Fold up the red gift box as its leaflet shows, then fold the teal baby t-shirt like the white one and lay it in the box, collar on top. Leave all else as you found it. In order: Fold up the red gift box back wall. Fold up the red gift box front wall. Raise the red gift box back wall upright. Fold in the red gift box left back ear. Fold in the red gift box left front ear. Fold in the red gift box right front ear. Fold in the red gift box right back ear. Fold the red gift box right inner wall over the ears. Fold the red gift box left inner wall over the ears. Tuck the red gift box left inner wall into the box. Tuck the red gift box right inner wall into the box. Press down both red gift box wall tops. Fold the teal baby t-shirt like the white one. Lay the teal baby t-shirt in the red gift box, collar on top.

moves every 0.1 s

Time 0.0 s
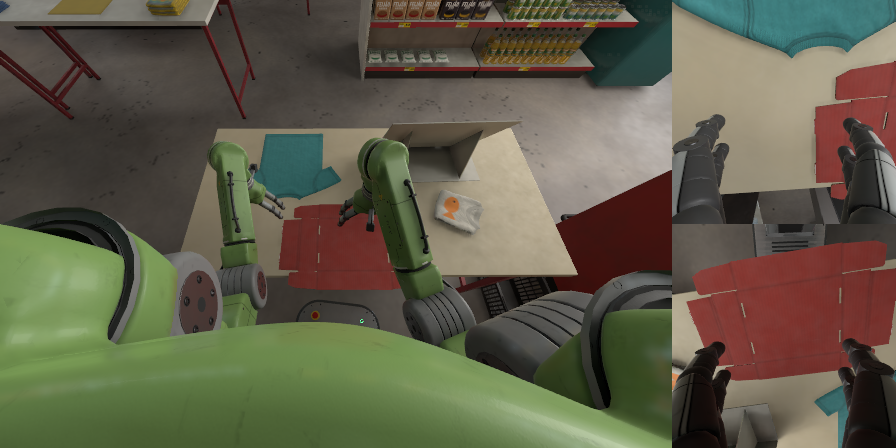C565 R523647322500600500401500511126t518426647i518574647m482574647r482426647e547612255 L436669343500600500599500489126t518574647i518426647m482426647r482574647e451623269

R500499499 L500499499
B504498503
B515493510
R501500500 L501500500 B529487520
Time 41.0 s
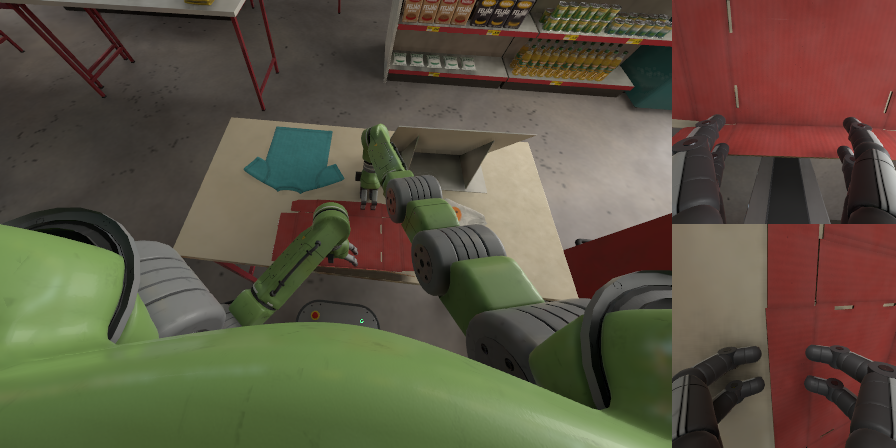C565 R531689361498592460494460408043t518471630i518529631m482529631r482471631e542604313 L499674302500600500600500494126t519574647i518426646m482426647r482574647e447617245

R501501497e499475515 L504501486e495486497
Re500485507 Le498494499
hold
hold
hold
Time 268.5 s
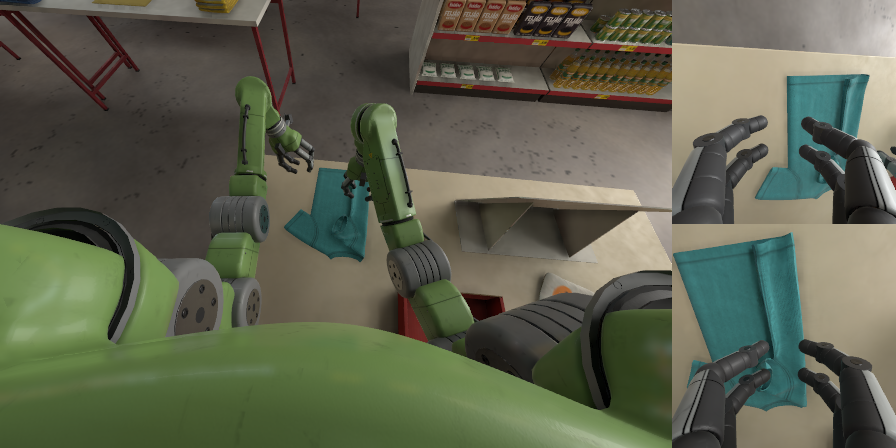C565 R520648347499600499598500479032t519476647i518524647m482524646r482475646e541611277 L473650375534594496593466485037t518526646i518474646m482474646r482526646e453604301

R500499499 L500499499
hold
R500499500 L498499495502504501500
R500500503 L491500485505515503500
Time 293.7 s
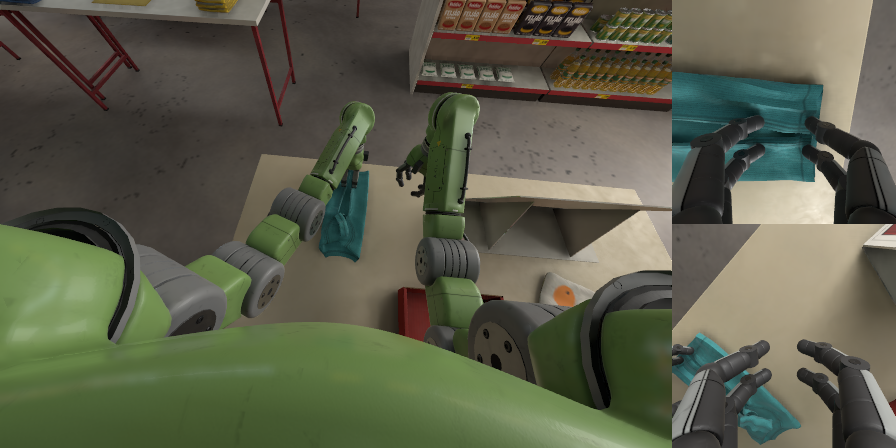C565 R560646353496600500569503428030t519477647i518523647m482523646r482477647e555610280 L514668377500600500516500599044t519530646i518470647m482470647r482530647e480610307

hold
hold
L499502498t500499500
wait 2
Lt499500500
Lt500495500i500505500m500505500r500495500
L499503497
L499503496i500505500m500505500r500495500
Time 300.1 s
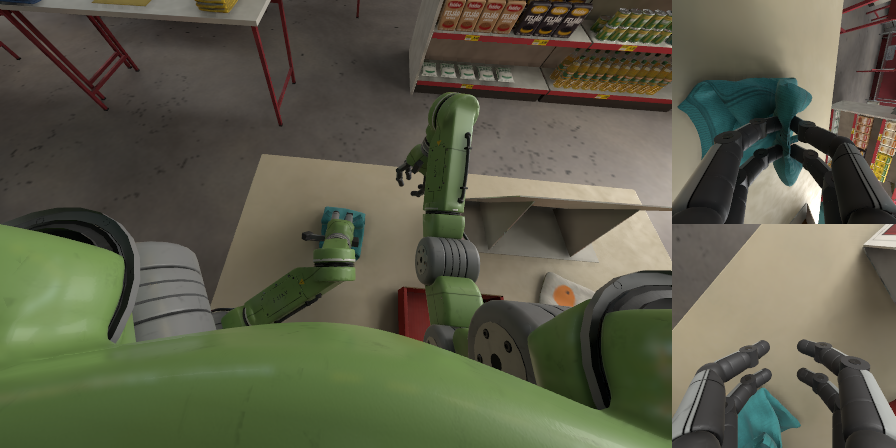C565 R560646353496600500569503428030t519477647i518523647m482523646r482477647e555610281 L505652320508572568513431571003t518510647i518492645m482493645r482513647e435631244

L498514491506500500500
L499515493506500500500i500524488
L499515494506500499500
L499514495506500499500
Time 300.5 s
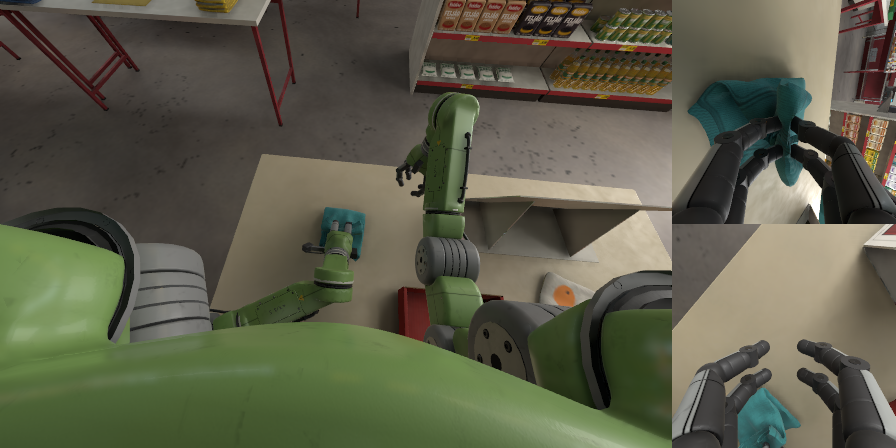C565 R560646353496600500569503428030t519477647i518523647m482523646r482477647e555610281 L505658318508566575512425565003t518511647i518492645m482493645r482513647e429631244

L499513497505500499500
L500508498504500500500
hold
hold
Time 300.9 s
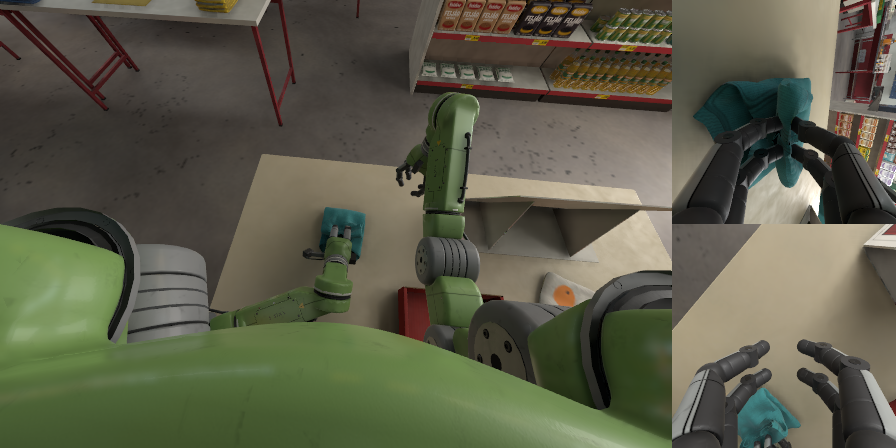C565 R560646353497600500569503428030t519477647i518523647m482523646r482477647e555610281 L504661317508562578512422561003t518511648i518492645m482493645r482513647e427631245

hold
hold
hold
L501499499
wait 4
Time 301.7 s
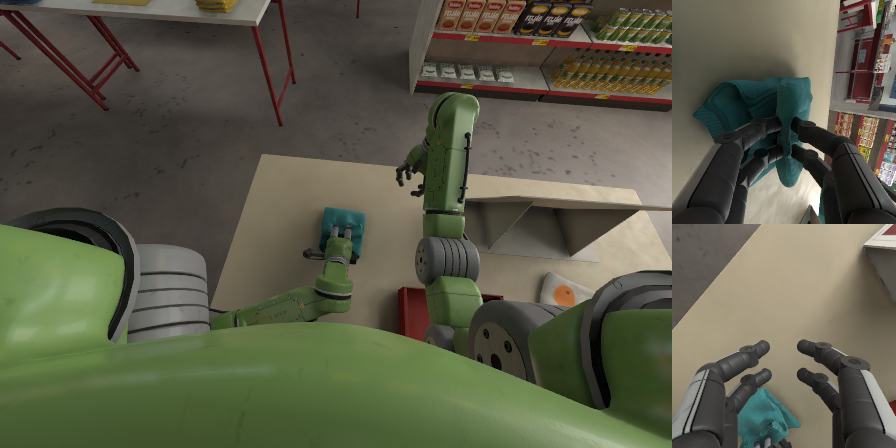C565 R560646353496600500569503428030t519477647i518523647m482523646r482477647e555610281 L505661317508562578512422561003t518511648i518492645m482493645r482513647e427631245

hold
L499499497499500500500t500482490i500522489m500521489r500475487
L499499496t500491495i500510495m500509495r500486493
L500499495498500500500t500505498i500494500m500492500r500502498
L500499495t500511499i500485501m500484501r500510499
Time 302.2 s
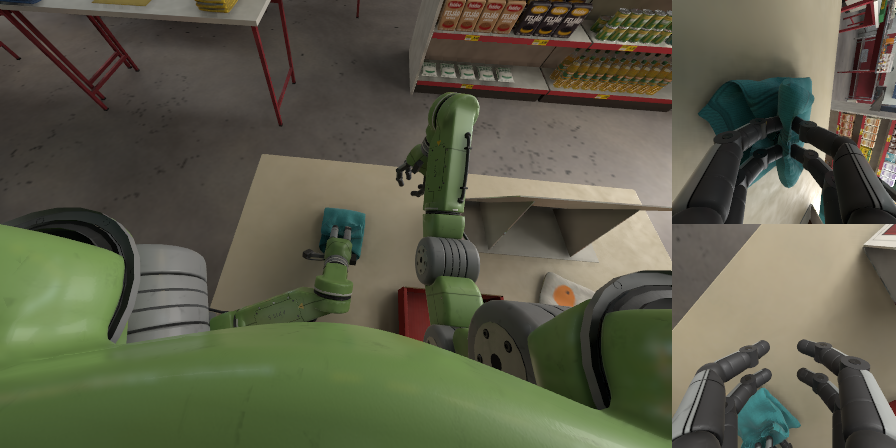C565 R560646353496600500569503428030t519477647i518523647m482523646r482477647e555610281 L505661316508563577512423562005t518512647i518491645m482491645r482513646e427631245

L499498495498500500500t500512500i500484502m500483502r500512501
L499498496m500488501r500510501
L499498496498500500500t500503500i500495500m500496500r500504500
L500499496i500499500
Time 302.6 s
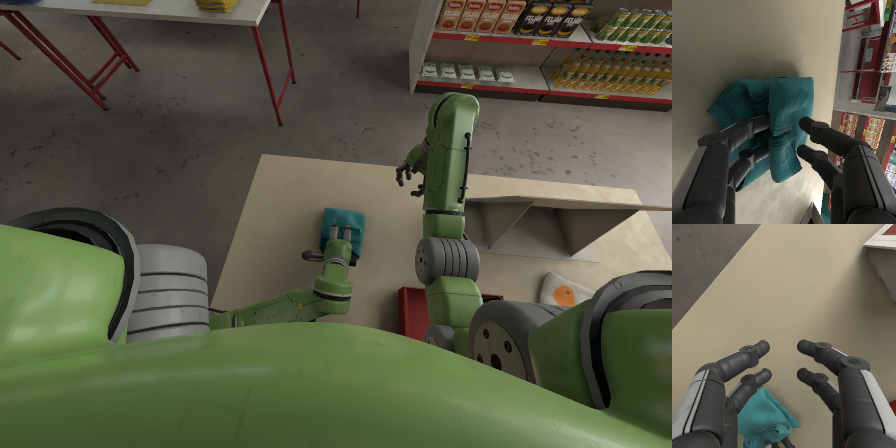C565 R560646353496600500569503428030t519477647i518523647m482523646r482477647e555610281 L504660314508565575512424564032t518524647i518476647m482476646r482524646e426631245

L500499497t500499500m500501500r500499500
Li500501500
hold
hold
L500500503493500501500t500503500i500497500m500497500r500503500
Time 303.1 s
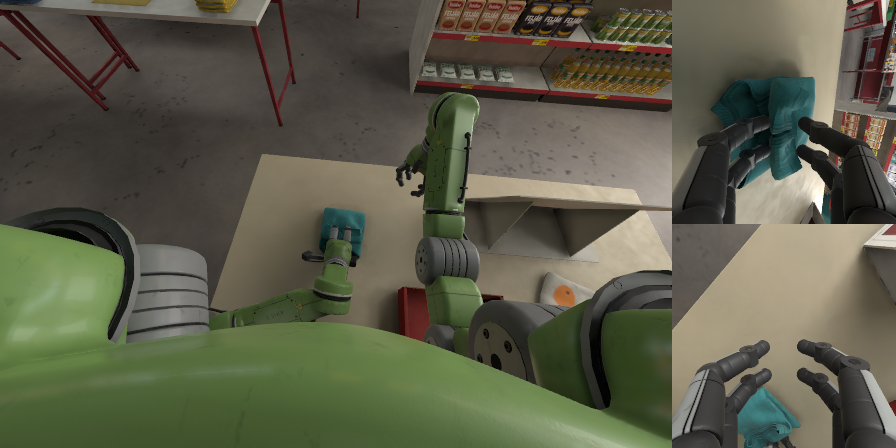C565 R560646353496600500569503428030t519477647i518523647m482523646r482477647e555610281 L504660314508566575512425565030t518523647i518477647m482477646r482523646e426631245

L500499506486500502500t500507500i500493500m500493500r500507500
L501499507483500502500
L501499505483500502500
L501500503483500502500
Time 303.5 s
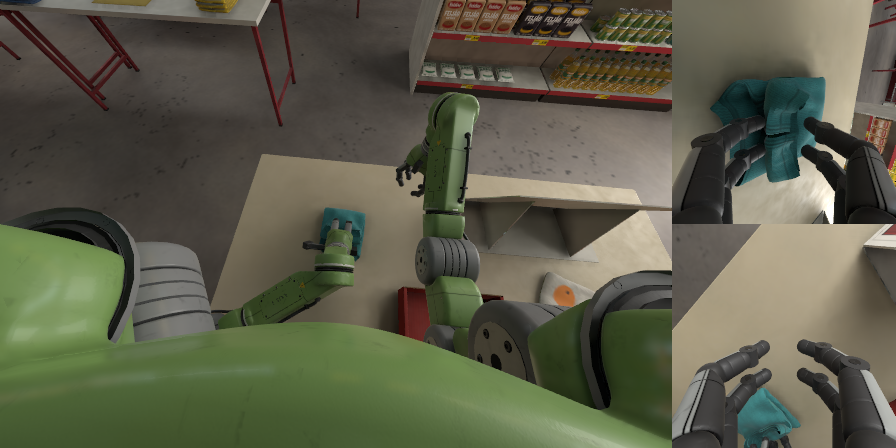C565 R560646353496600500569503428030t519477647i518523647m482523646r482477647e555610281 L504661316507580559514441579043t518530647i518471647m482470647r482529647e435631243

L500501502483500502500
L500502501483500502500
L500501500483500502500e525499512
L500500496487500502500
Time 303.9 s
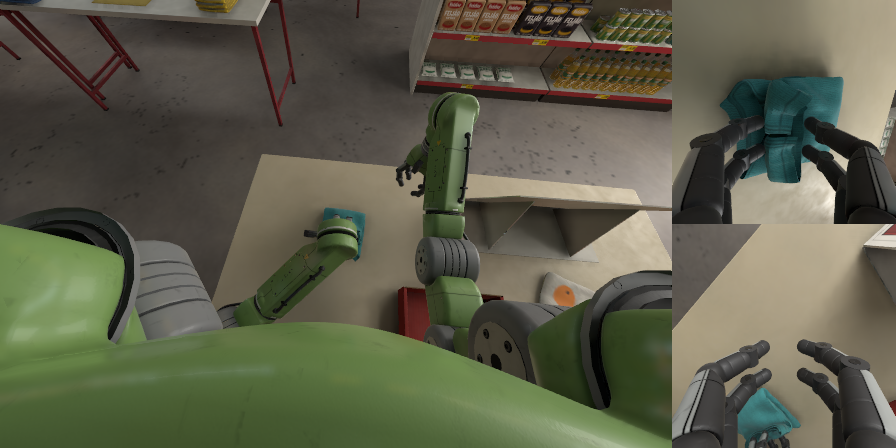C565 R560646353497600500569503428030t519477647i518523647m482523646r482477647e555610281 L504662316504592538515462591044t518530647i518470647m482470646r482530646e445630247

L499499492491500501500
L499499489493500501500
L498499487493500501500
L498499486493500501500
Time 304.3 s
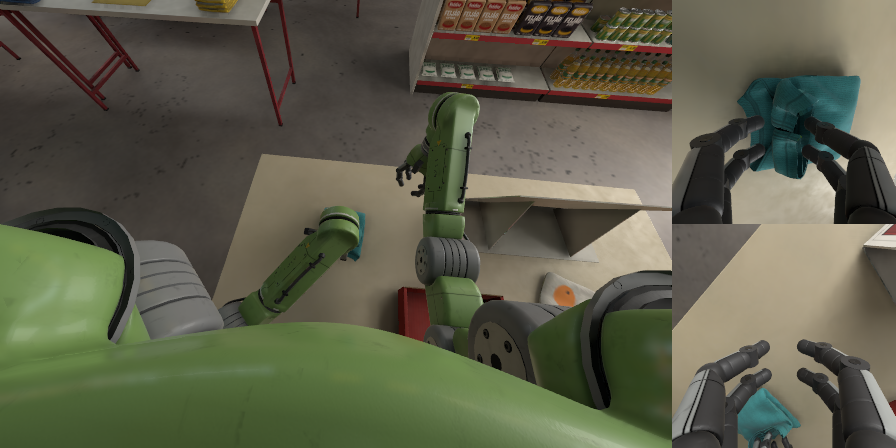C565 R560646353496600500569503428030t519477647i518523647m482523646r482477647e555610281 L504662312503596527516473595044t518530647i518470647m482470646r482530646e447628248

L498499485494500501500
L498500485495500500500
L498501483495500500500
L498501483495500500500
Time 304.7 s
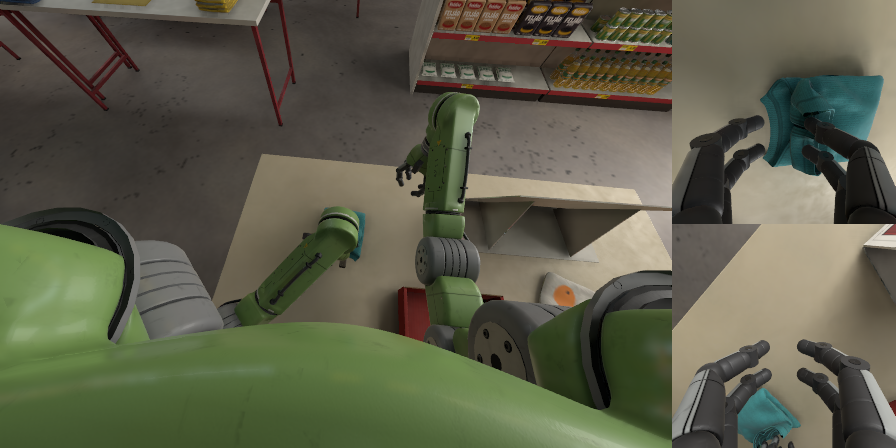C565 R560646353496600500569503428030t519477647i518523647m482523646r482477647e555610281 L503662306502598520516480597044t518530647i518470647m482470646r482530646e446626247

L498501483496500501500
L498501483497500501500
L498502483497500501500
L498502483497500500500
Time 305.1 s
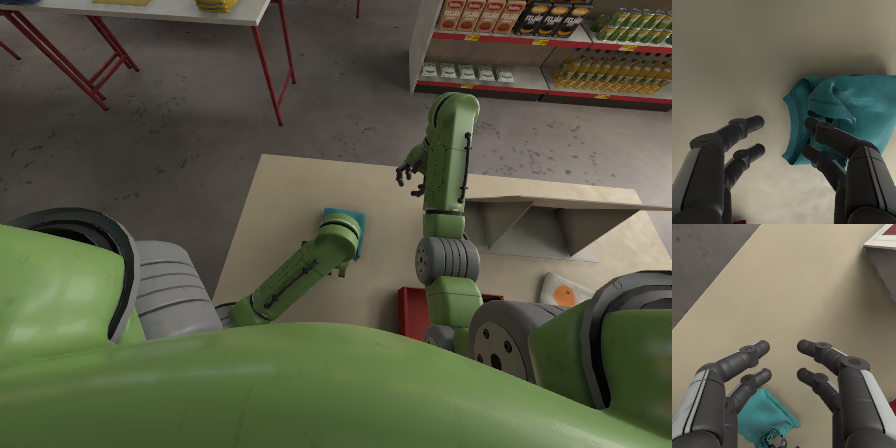C565 R560646353496600500569503428030t519477647i518523647m482523646r482477647e555610281 L503662299501599515516485598044t518530647i518470647m482470646r482530646e443624246

L498502484497500500500
L498501489
hold
hold
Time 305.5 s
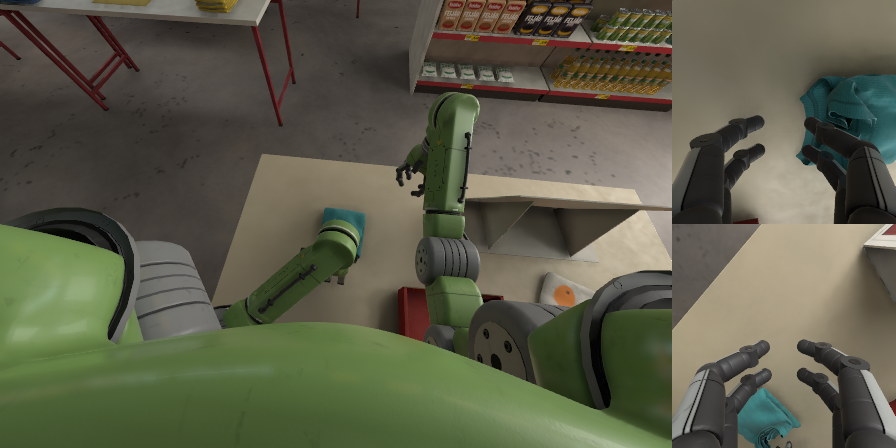C565 R560646353496600500569503428030t519477647i518523647m482523646r482477647e555610281 L502663295501599512516488598044t518530647i518470647m482470646r482530646e441623245

hold
hold
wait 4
L502486502499500500500t500505500i500496500m500496500r500505500
L503474506498500500500t500507500i500493500m500493500r500507500
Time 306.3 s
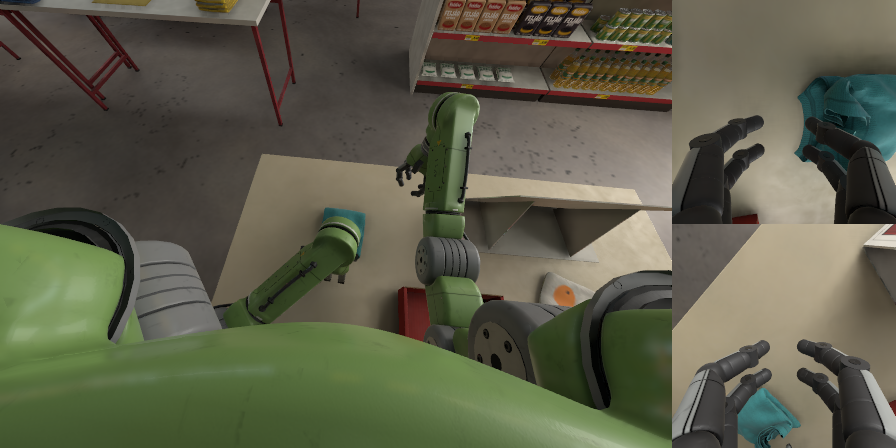C565 R560646353497600500569503428030t519477647i518523647m482523646r482477647e555610281 L503660296501599511516488598048t518532647i518468647m482468646r482532646e442622245

L505472515496500500500
L506480523495500501500
L507487530495500501500
L506494533495500501500
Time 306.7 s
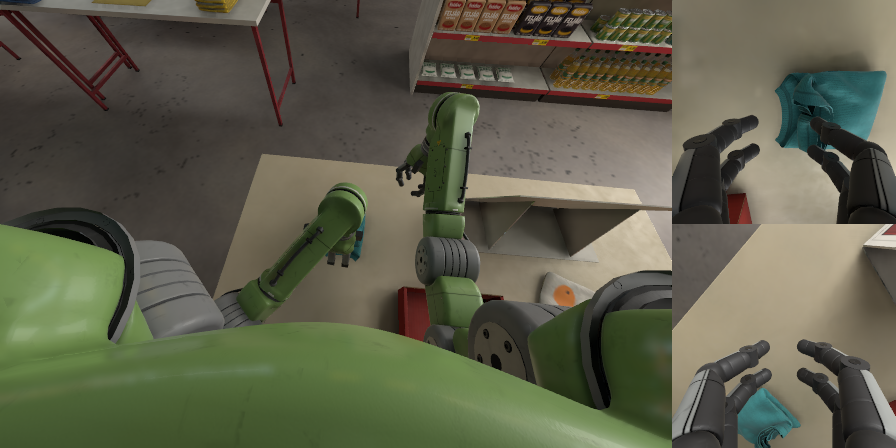C565 R560646353497600500569503428030t519477647i518523647m482523646r482477647e555610281 L505652305500600504516496599057t518537647i518463647m482463646r482536646e451616251

L505503533496500501500
L505510529497500500500
L503509517
L501503506
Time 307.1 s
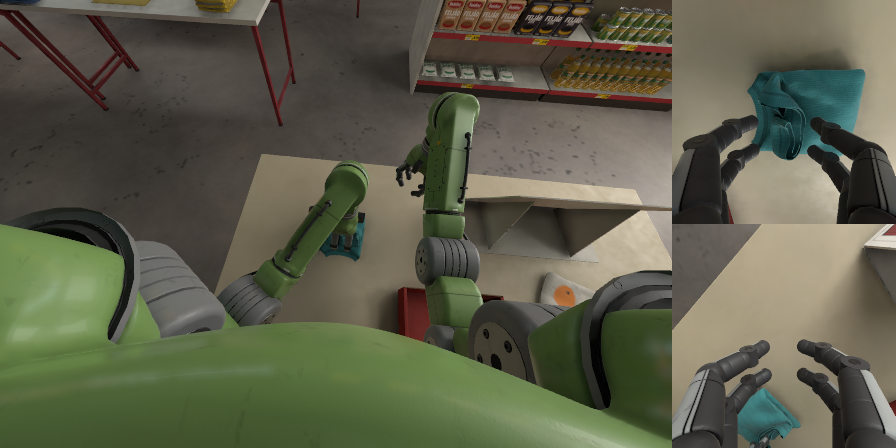C565 R560646353496600500569503428030t519477647i518523647m482523646r482477647e555610280 L506655315500600500516501599057t518537647i518463647m482463646r482537646e459616259

hold
hold
hold
hold
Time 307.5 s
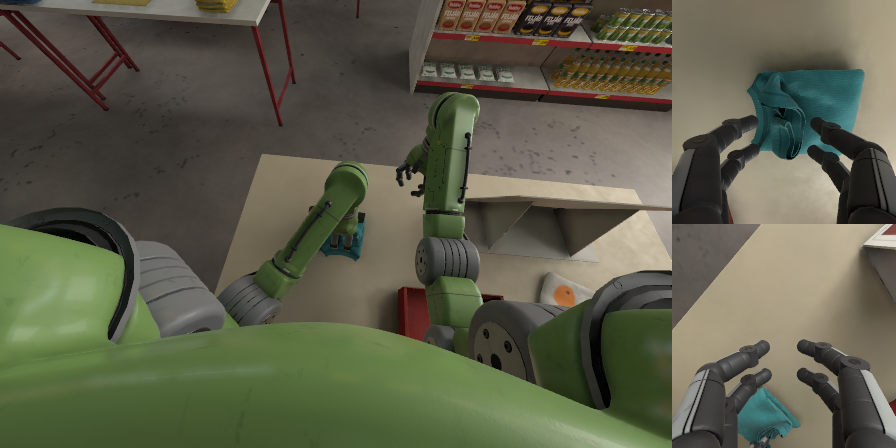C565 R560646353496600500569503428030t519477647i518523647m482523646r482477647e555610281 L507655315500600500516500599057t518537647i518463647m482463646r482537646e459616259

hold
L499501499
hold
hold
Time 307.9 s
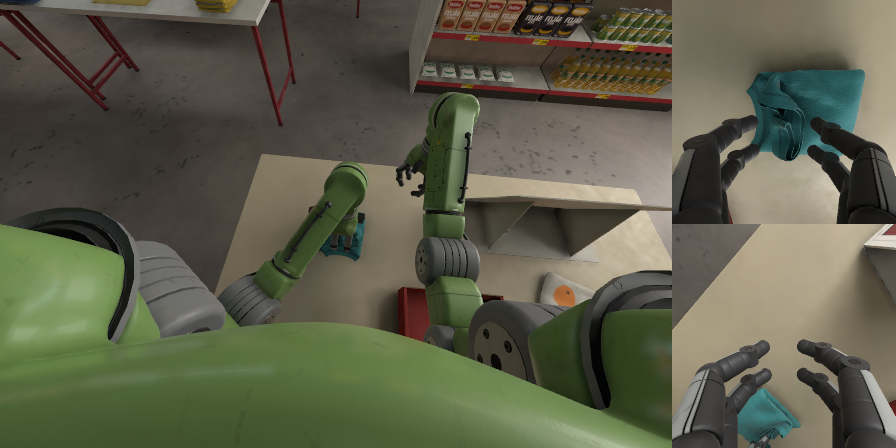C565 R560646353496600500569503428030t519477647i518523647m482523646r482477647e555610281 L506655315500600500516500599057t518537647i518463647m482463646r482537646e459616259

hold
L499505500
L499510500
L499512500
L499512500
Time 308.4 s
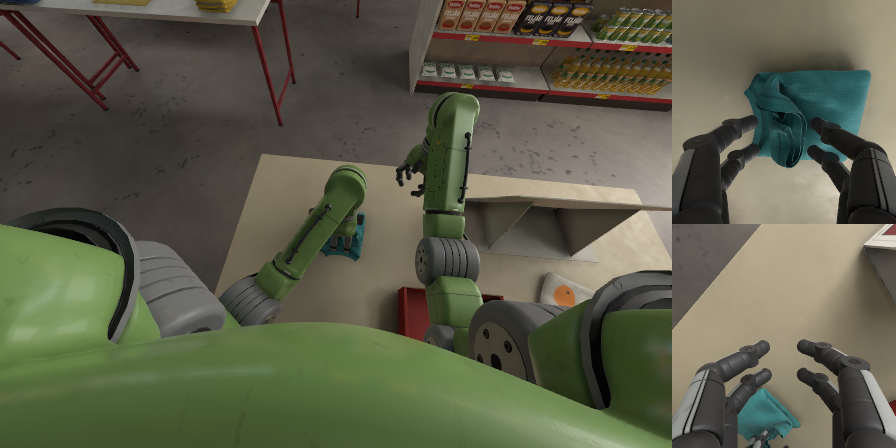C565 R560646353496600500569503428030t519477647i518523647m482523646r482477647e555610281 L506659315500600500516500599057t518537647i518463647m482463646r482537646e458618259

L499512499
L499512497
L499509494
L499506490
